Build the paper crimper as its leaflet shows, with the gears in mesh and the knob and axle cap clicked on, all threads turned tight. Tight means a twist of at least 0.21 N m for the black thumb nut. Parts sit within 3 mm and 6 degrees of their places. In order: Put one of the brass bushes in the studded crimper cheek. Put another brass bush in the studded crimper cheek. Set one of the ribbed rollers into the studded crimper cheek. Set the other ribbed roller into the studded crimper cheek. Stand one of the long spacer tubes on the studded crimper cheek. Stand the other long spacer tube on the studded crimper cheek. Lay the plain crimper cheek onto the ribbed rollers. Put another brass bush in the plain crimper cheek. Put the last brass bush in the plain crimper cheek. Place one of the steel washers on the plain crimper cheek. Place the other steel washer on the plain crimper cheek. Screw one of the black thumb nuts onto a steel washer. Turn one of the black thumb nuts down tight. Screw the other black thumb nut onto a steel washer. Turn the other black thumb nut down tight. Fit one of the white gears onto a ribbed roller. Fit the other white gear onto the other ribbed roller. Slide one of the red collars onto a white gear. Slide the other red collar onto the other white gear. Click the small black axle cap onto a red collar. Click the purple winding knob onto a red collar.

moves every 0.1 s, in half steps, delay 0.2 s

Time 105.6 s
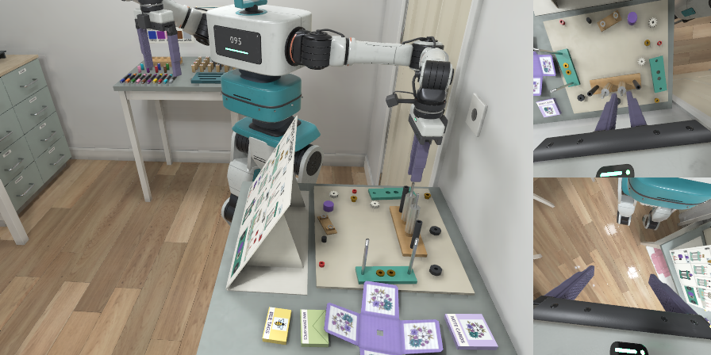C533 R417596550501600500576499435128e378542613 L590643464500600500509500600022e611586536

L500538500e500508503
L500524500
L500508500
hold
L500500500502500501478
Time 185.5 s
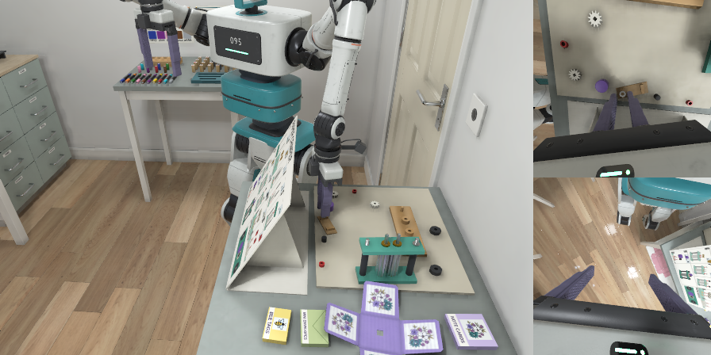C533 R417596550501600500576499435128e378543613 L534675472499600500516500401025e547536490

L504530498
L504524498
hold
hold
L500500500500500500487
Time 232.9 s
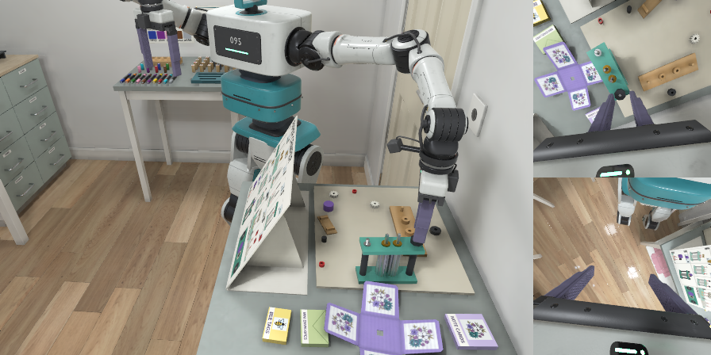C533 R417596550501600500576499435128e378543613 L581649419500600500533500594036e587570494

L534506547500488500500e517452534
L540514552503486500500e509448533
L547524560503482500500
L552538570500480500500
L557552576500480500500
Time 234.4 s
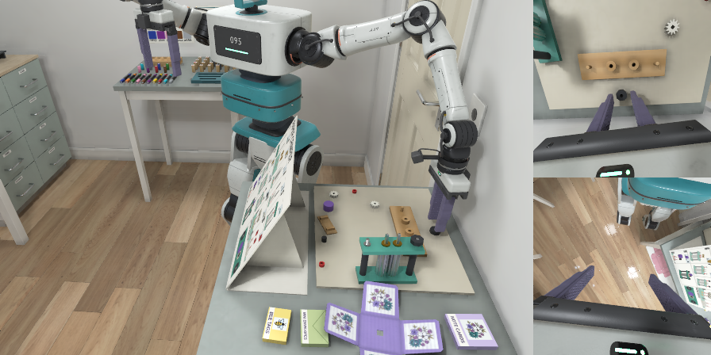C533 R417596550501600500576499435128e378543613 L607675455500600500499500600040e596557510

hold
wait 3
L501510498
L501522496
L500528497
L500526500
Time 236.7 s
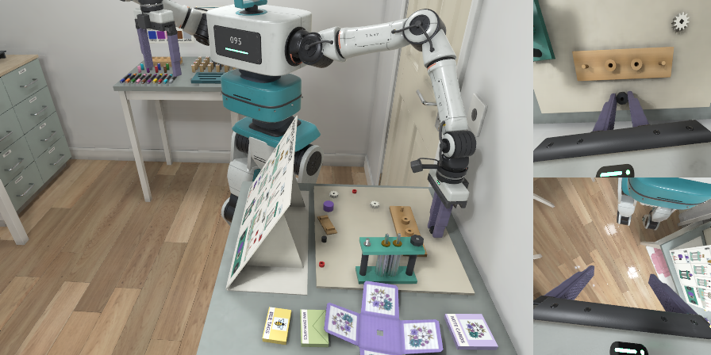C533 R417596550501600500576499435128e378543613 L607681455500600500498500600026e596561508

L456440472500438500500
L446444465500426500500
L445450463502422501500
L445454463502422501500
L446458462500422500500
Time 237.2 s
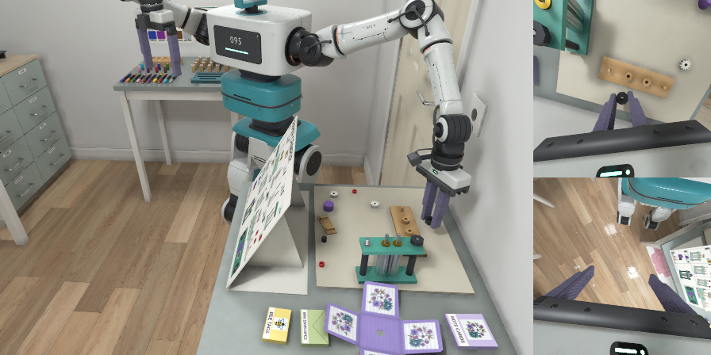C533 R417596550501600500576500435128e378543613 L596665447500600500445500583026e590552506

L446460462497420500500e460474476
L445462463499420502500
L445464463500422500500
L445464463500422500500
L445466463499422502500
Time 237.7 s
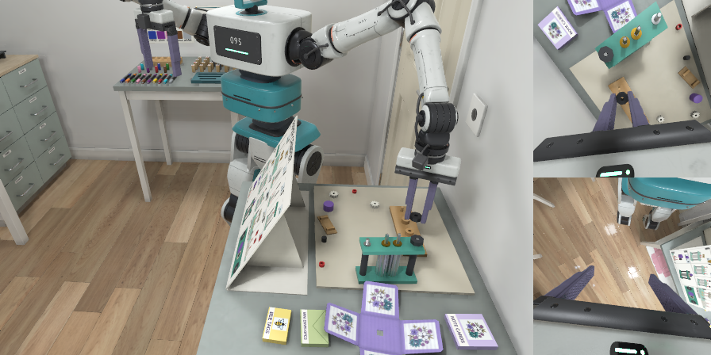C533 R417596550500600500576500435128e378543613 L581654437500600500403500524026e580545500

L446466462499422502500
L446468462500422500500
L445468463500422500500
L445468463500422500500
L446468465500422500500e432492476
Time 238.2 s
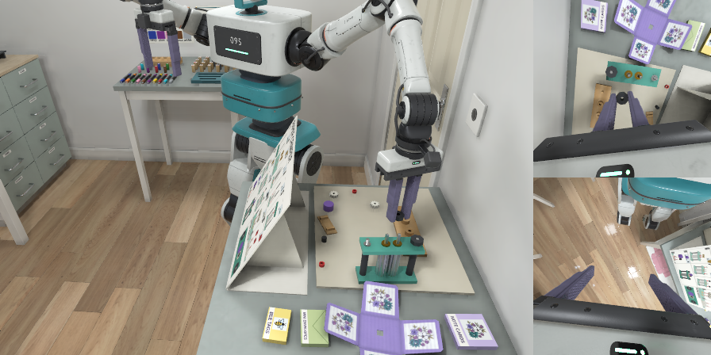C533 R417596550500600500576500435128e378543613 L566645427500600500412500453026e565541492

L448472466500426500500e445498479
L454476468500434500500e473506486
L468482477499452502500e492508491
L480490487499468502500e494506495
L488494493500482500500e497504498
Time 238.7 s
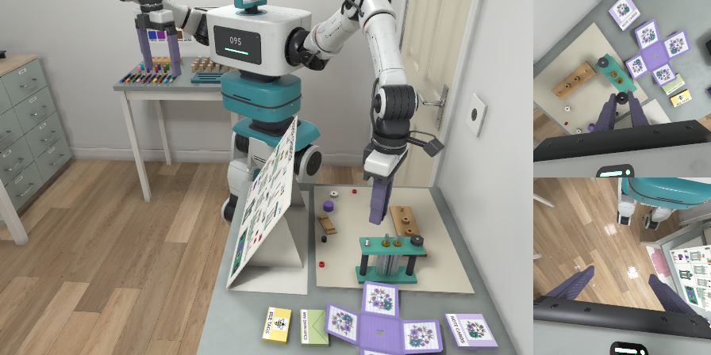C533 R417596550501600500576499435128e378543613 L554638419500600500454500411026e554541487

L494496495500492500500e504504498
hold
hold
hold
hold
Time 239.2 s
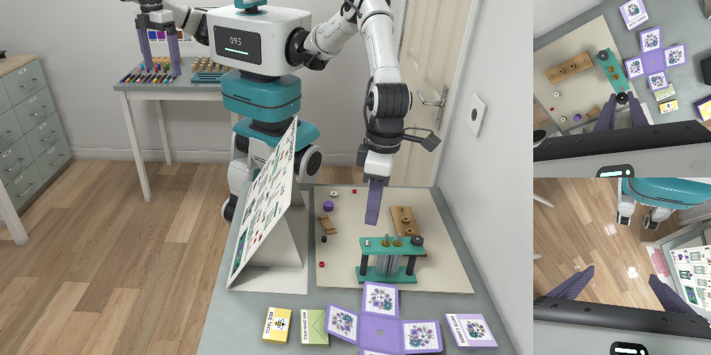C533 R417596550501600500576499435128e378543613 L552637417500600500465500406026e554542487

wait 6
L499500502
hold
hold
hold
L500518500
L500538500
L499550502
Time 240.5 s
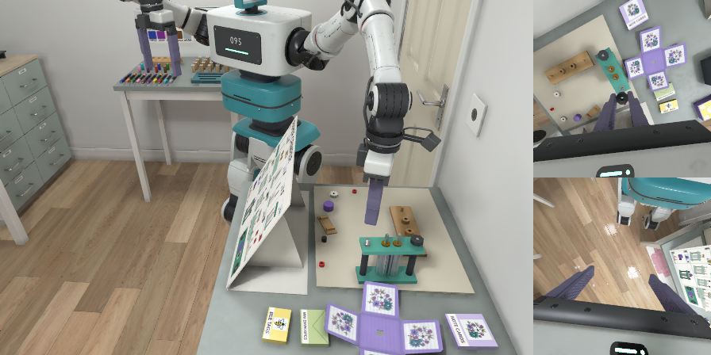C533 R417596550501600500576499435128e378543613 L551639418500600500464500407026e554542487

L499550502
L500540500
L500526500
L500518500
L498514499
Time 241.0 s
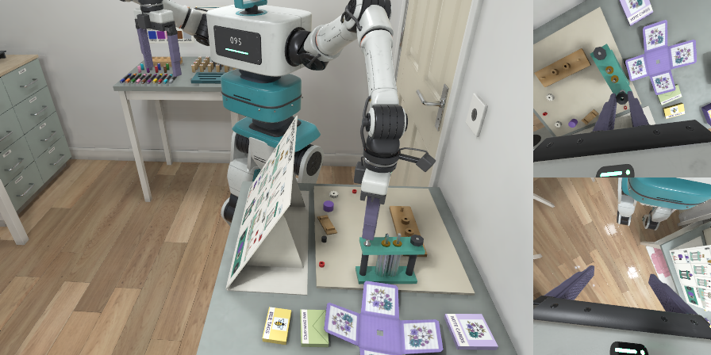C533 R417596550501600500576499435128e378543613 L551649418500600500464500407026e554547484

L498516499
L500518500
hold
hold
L500500500
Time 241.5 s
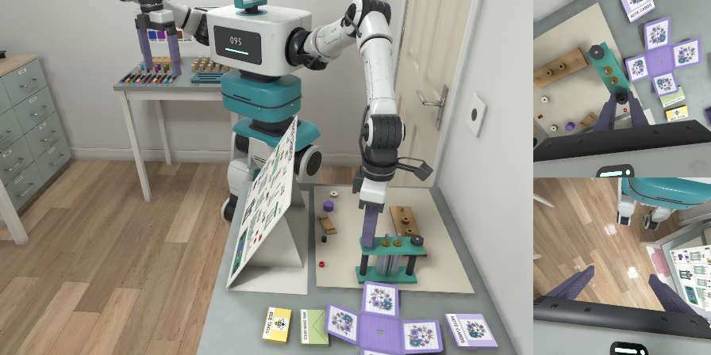C533 R417596550501600500576499435128e378543613 L551654418500600501464500407026e554549483

L500500500497500500500
hold
hold
L500502500500546500500
L500502500498590499500
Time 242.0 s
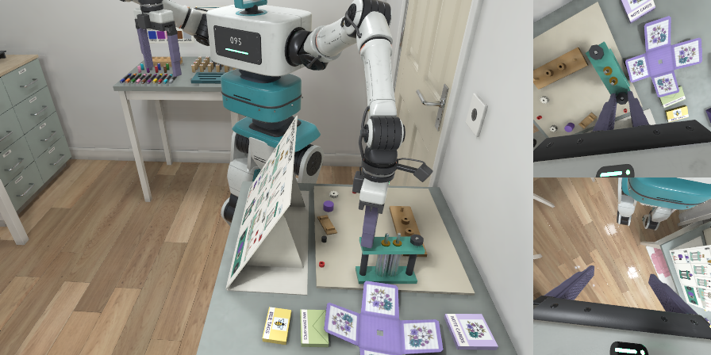C533 R417596550501600500576499435128e378543613 L551654418500600500464500407026e554549483

L500502500497608500500
L500502500499610502500
L500502500500610500500
L500502500500608500500
L502500501499608502500
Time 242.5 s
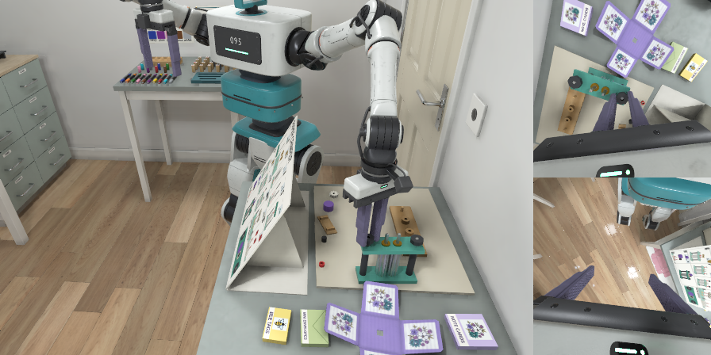C533 R417596550501600500576499435128e378543613 L551654418500600500401500485026e561552484

L502500501499610502500
L502502501500610500500
L502502501500608500500
L502500501500608500500
L503502500500610500500
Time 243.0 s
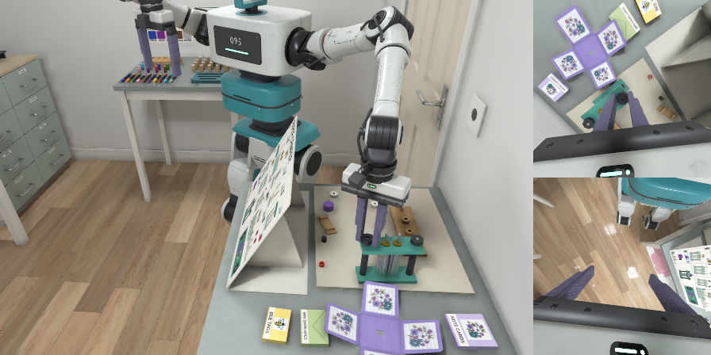C533 R417596550501600500576499435128e378543613 L551654418500600499436501576026e568557485

L503502500500610500500
L503500500500608500500
L503500500500608500500
L503500500498610499500
L503500500498610499500
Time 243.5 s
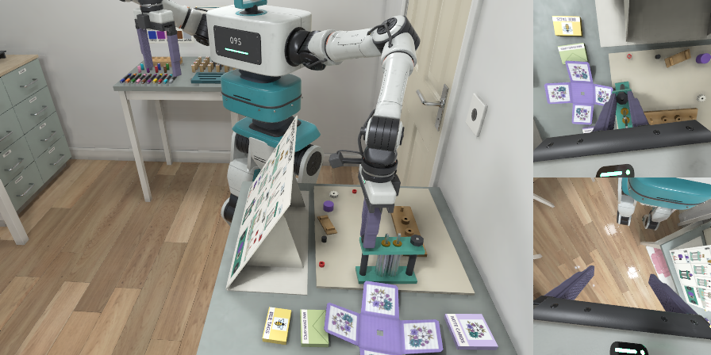C533 R417596550501600500576499435128e378543613 L551654418499600500522500597026e573562486

L503500500498608499500
L503500500498608499500
L503500500498602499500
L501500498498564499500
L501500498498524499500
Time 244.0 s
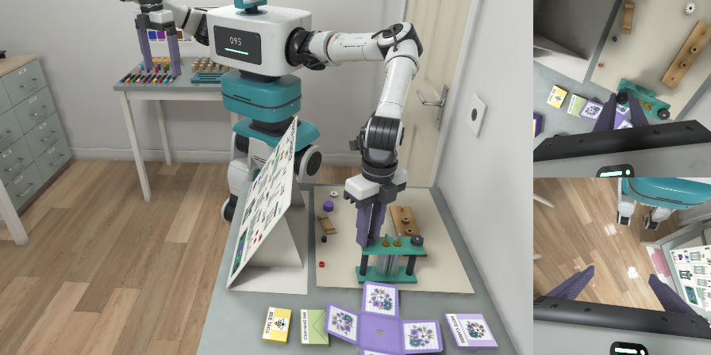C533 R417596550501600500576499435128e378543613 L551654418499600500596501527026e575565486

hold
hold
L501500498500498500510
L501500498500498500507
hold
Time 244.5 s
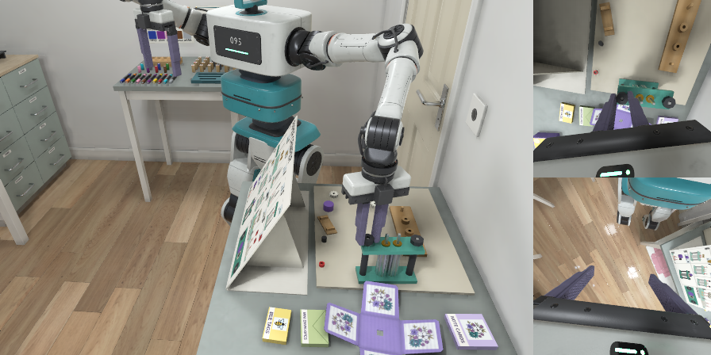C533 R417596550501600500576499435128e378543613 L551654418499600500597501523026e575565486

hold
L500500500500492500500
L500500500500454500500
L498500499500414500500
L498500499500394500500
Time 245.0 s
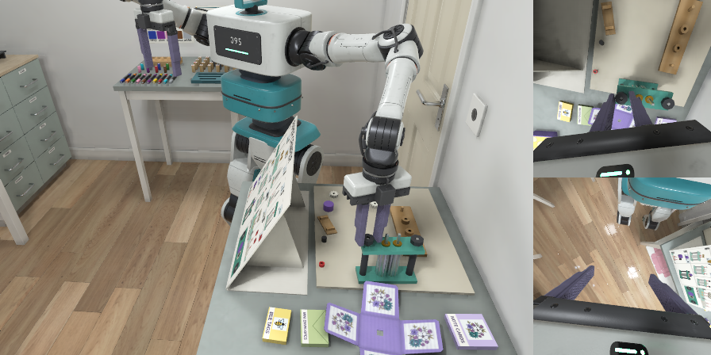C533 R417596550501600500576499435128e378543613 L551654418500600500589501546033e575565486

L500500500500390500500
L502500501500390500500
L500500500500390500500
L500500500502388501500
L500500500500390500500
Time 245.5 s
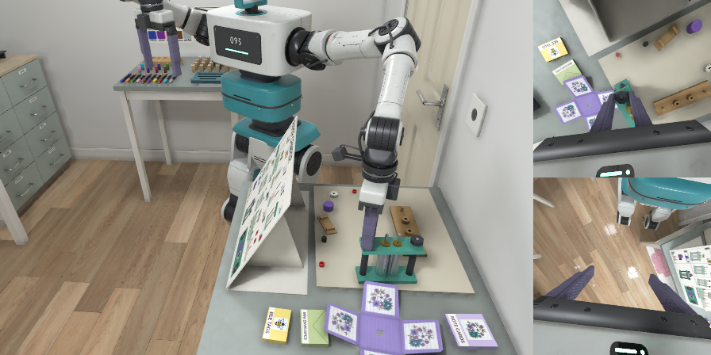C533 R417596550501600500576499435128e378543613 L551654418500600500507500600033e572561485

L500500500500390500500
L498498499500390500500
L500500500500390500500
L500500500500390500500
L500500500500390500500
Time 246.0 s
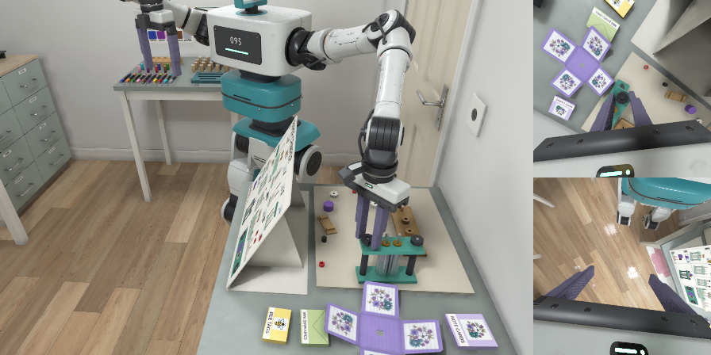C533 R417596550501600500576499435128e378543613 L551654418500600500417500556033e567557485

L500500500500390500500
L500500500500390500500
L500500500500390500500
L500500500500390500500
L500500500500390500500
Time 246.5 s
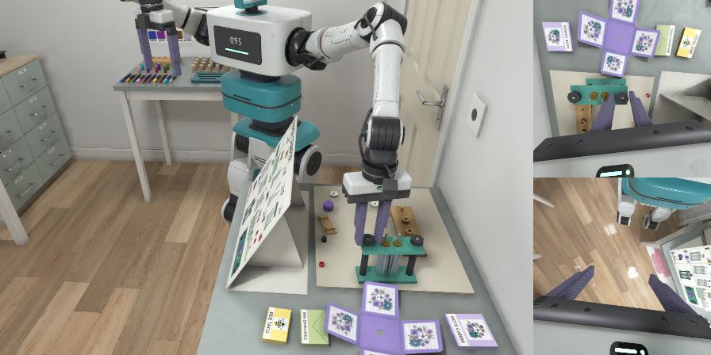C533 R417596550501600500576500435128e378543613 L551654418499600500406499467033e561552484

L500500500500390500500
L500500500501390498500
L502500501501390498500
L500500500500390500500
L500500500500390500500e478494498
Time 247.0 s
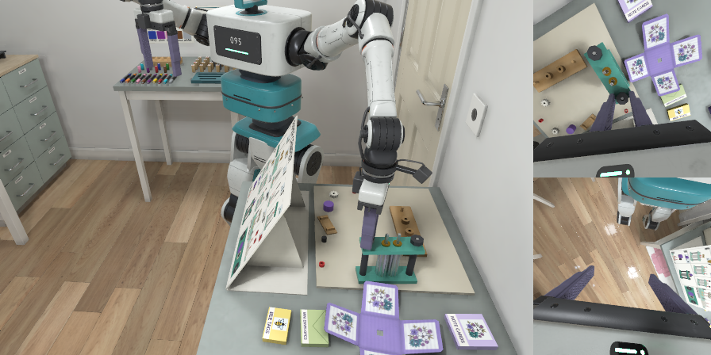C533 R417596550501600500576500435128e378543613 L551654418500600500491500400033e553549483

L500500500500390500500e491498498
L500500500500390500500e498500499
L500500500502396501500
L500500500502426501500
L500500500500458500500
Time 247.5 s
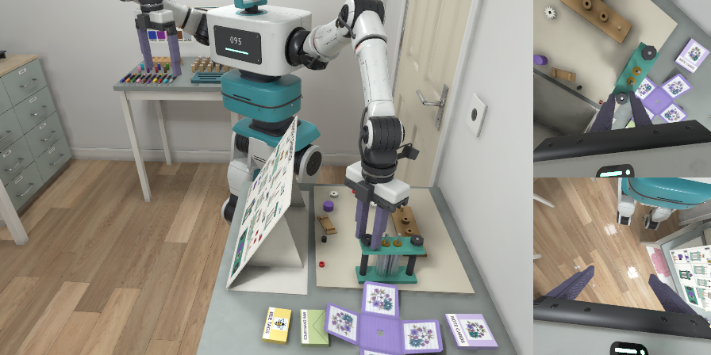C533 R417596550501600500576499435128e378543613 L551654418500600500578500438033e549548482

L500500500500482500500
hold
hold
L500500500500502500489
hold
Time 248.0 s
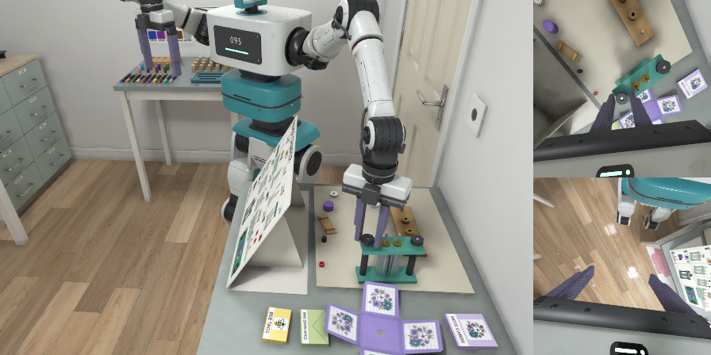C533 R417596550501600500576499435128e378543613 L551654418499600500585501448033e547548482

hold
hold
hold
hold
L501500498500506500500
L501500498500542500500
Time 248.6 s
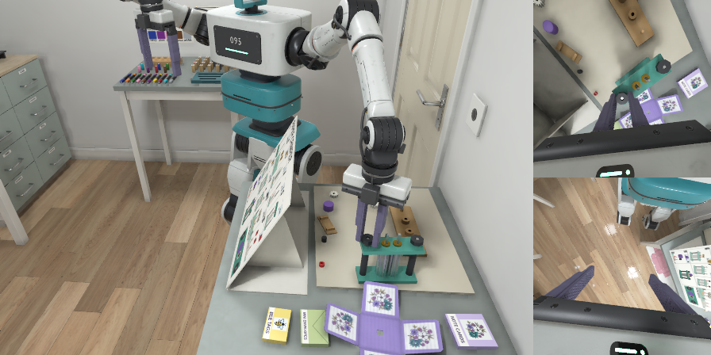C533 R417596550501600500576499435128e378543613 L551654418499600500585501448026e548548482

L500500500498582499500
L500500500498602499500
L500500500500604500500
L502500501500604500500
L502500501500604500500
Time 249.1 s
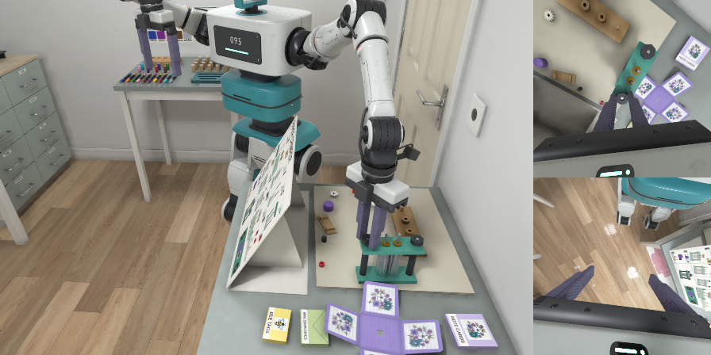C533 R417596550501600500576499435128e378543613 L551654418500600500540500408026e554549483

L500500500500604500500
L500500500499604502500
L500500500499604502500
L500500500500604500500
L502500501500604500500
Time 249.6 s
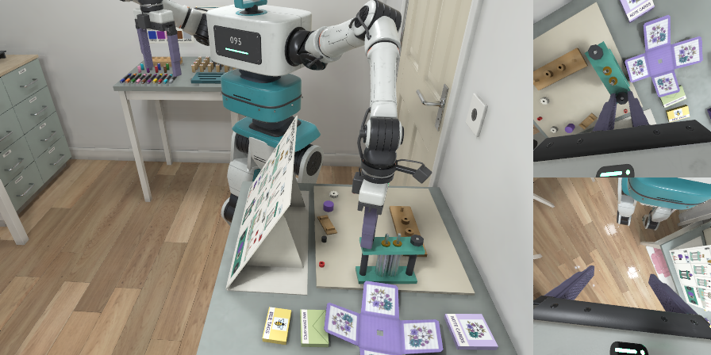C533 R417596550501600500576499435128e378543613 L551654418500600500438500422026e562553484

L502500501499604502500
L502500501500604500500
L500500500500604500500
L500500500500604500500
L502500501500604500500
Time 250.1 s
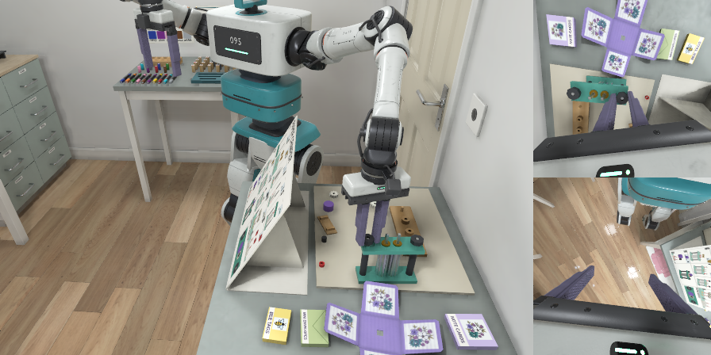C533 R417596550501600500576499435128e378543613 L551654418500600500400500498026e568557485

L502500501500604500500
L502500501500604500500
L502500501500604500500
L503500500500604500500
L503500500500604500500
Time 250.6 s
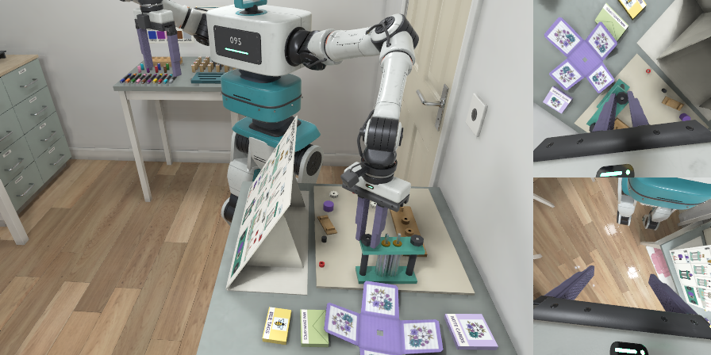C533 R417596550501600500576499435128e378543613 L551654418500600500451500587026e572561485

L503500500500604500500
L503500500500604500500
L503500500500604500500
L503500500500604500500
L501500498500606500500
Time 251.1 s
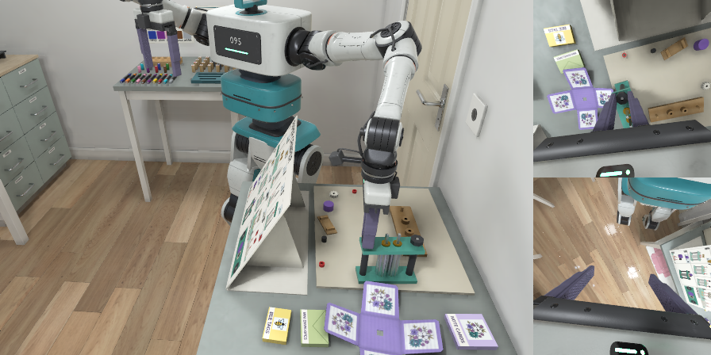C533 R417596550501600500576499435128e378543613 L551654418500600500536500593026e574565486

L501500498500604500500
L503500500500596500500
L503500500500560500500
L502500501500522500500
hold
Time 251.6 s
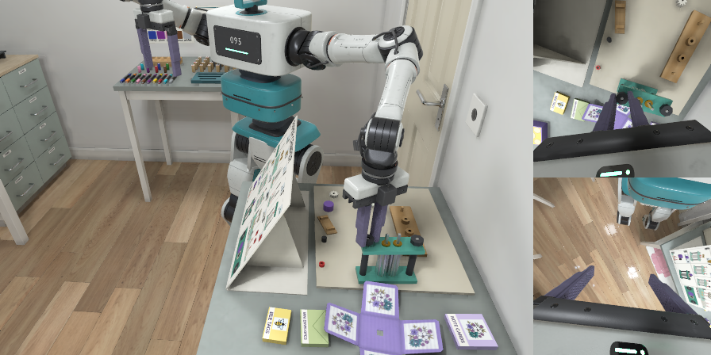C533 R417596550501600500576499435128e378543613 L551654418500600500597500525026e575567486

L501500498500500500500
hold
hold
L501500498500498500510
L503500500500498500507
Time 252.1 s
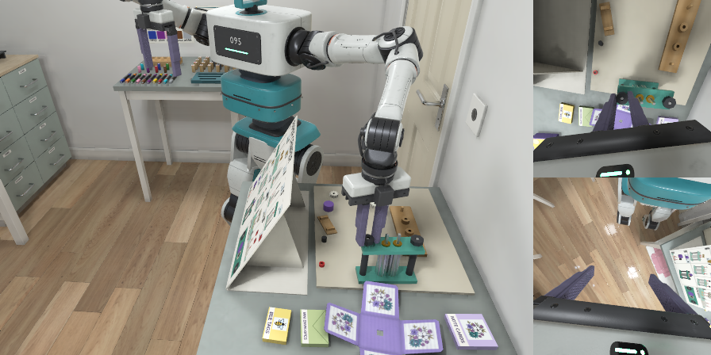C533 R417596550501600500576499435128e378543613 L551654418500600500597500523026e575567486

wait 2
L500500500
hold
L497500500500492500500
L498500499500454500500
L498498499500412500500e500498503
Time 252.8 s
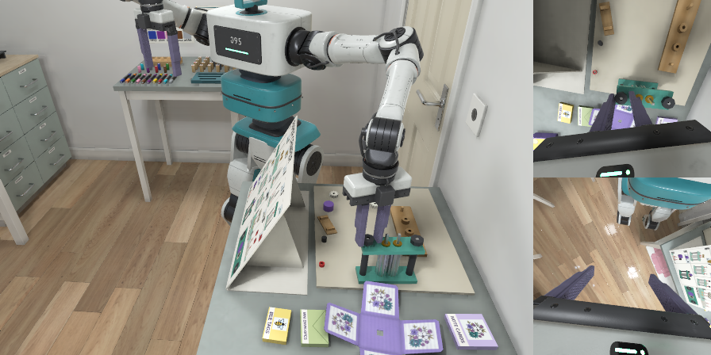C533 R417596550501600500576499435128e378543613 L551655418500600500597500524033e576567486

L500498500500394500500
L502500501500390500500
L500500500500390500500
L499500502500390500500
L498500499500390500500
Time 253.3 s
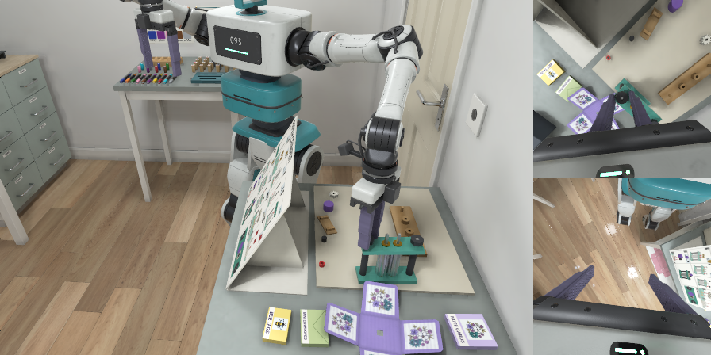C533 R417596550501600500576499435128e378543613 L551654418500600500537500593033e574565486

L500500500500390500500
L500500500500390500500
L500500500500390500500
L500500500500390500500
L500500500500390500500
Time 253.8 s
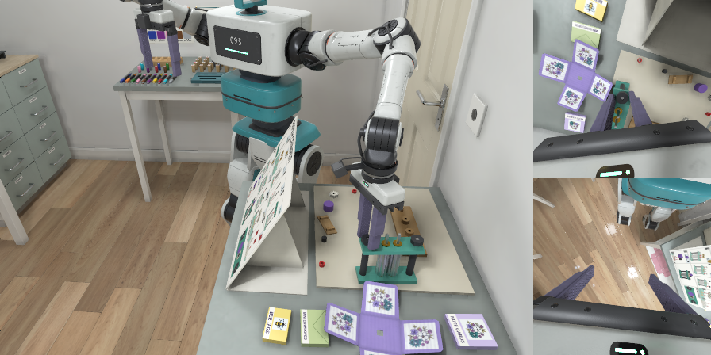C533 R417596550501600500576499435128e378543613 L551654418500600500447500585033e571561485

L500500500500390500500
L500500500500390500500
L500500500500390500500
L500500500500390500500
L500500500500390500500
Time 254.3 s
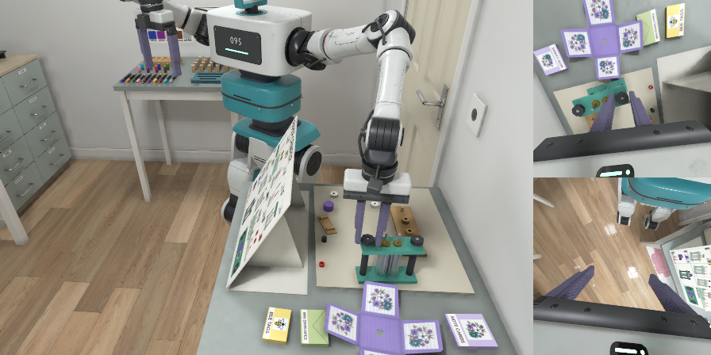C533 R417596550501600500576500435128e378543613 L551654418500600500400500498033e567556484

L500500500500390500500
L500500500500390500500
L500500500500390500500
L500500500501390498500
L500500500501390498500
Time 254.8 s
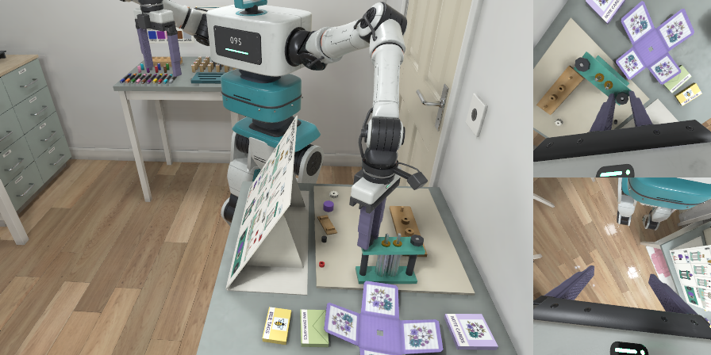C533 R417596550501600500576500435128e378543613 L551654418499600500461499408033e561552484

L500500500500390500500
L499500502500390500500
L500498500500390500500
L500500500500396500500
L500500500500426500500
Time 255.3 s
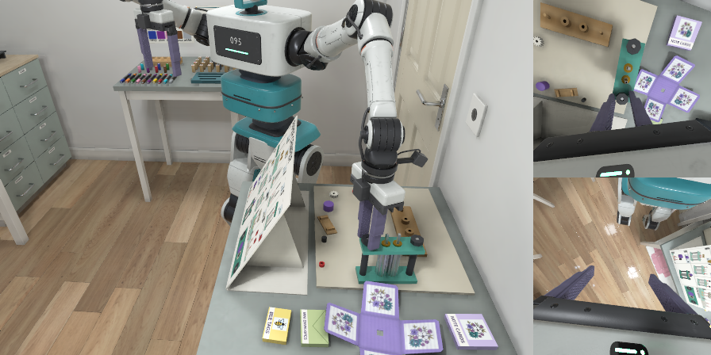C533 R417596550501600500576500435128e378543613 L551654418500600500551500414033e551548482

L500500500500458500500
L500500500500482500500
hold
hold
L500500500502500501489
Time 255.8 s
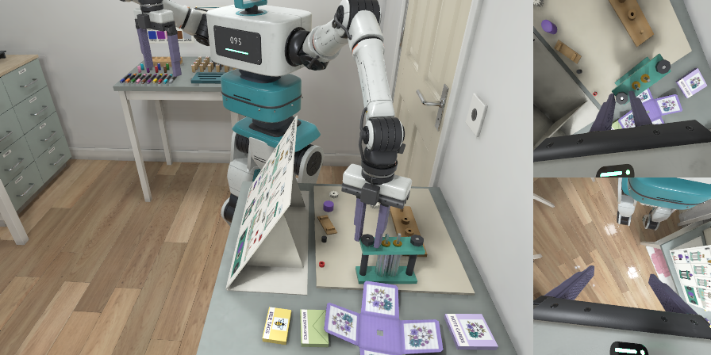C533 R417596550501600500576499435128e378543613 L551654418500600500586500448033e548548482

hold
hold
hold
hold
hold
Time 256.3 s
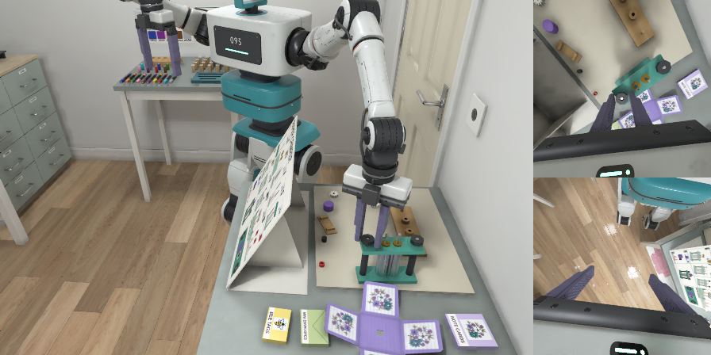C533 R417596550501600500576499435128e378543613 L551654418499600500586501448026e548548482

L500500500498508499500
L500500500498544499500
L500500500500584500500
L500500500500602500500
L500500500500604500500
